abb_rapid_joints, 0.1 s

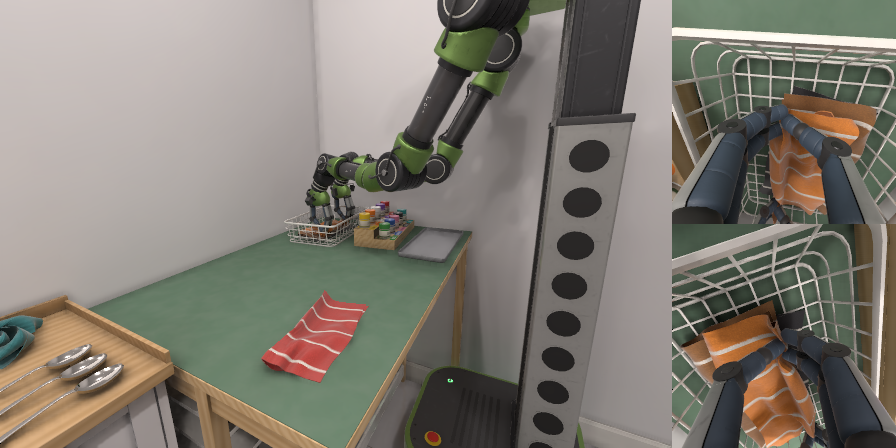R joints -2 20 81 -8 -72 -168, 619 -216 828, -18 -1 -98, -97 17 18, 0, tips 0 -8 146, 12 5 147, -12 4 147. L joints -27 27 70 -16 -67 -149, 616 -28 829, -11 -1 -99, 99 2 -11, 0, tips 0 5 146, 12 -4 146, -12 -6 148. Torso joints 632. Base. Camera -1 914 1127, 49 -83 -25, -86 -50 -4
T_ROB_R: MoveAbsJ [-2.3,20.2,80.5,-8.4,-71.9,-168.2], vmax, fine, tool0;
T_ROB_R: g_MoveTo 0.0;
T_ROB_R: Set_thumb [0.0,-7.6,145.5];
T_ROB_R: Set_index [11.5,4.9,146.6];
T_ROB_R: Set_middle [-11.5,3.7,147.3];
T_ROB_L: MoveAbsJ [-27.0,26.8,70.2,-16.1,-67.2,-149.4], vmax, fine, tool0;
T_ROB_L: g_MoveTo 0.0;
T_ROB_L: Set_thumb [0.0,5.5,146.0];
T_ROB_L: Set_index [11.5,-4.4,146.5];
T_ROB_L: Set_middle [-11.5,-6.2,147.5];
Set_torso [631.7];
Set_base [0.0,0.0,0.0];

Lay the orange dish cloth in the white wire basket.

T_ROB_R: MoveAbsJ [-2.3,19.6,80.9,-8.5,-73.8,-168.5], vmax, fine, tool0;
T_ROB_R: Set_thumb [0.0,10.6,136.2];
T_ROB_R: Set_index [11.5,-9.0,139.7];
T_ROB_R: Set_middle [-11.5,-12.2,139.4];
T_ROB_L: MoveAbsJ [-27.2,26.2,70.4,-15.7,-67.9,-149.3], vmax, fine, tool0;
T_ROB_L: Set_thumb [0.0,-14.0,135.5];
T_ROB_L: Set_index [11.5,9.5,140.2];
T_ROB_L: Set_middle [-11.5,9.6,139.7];
Set_base [0.0,0.1,0.0];
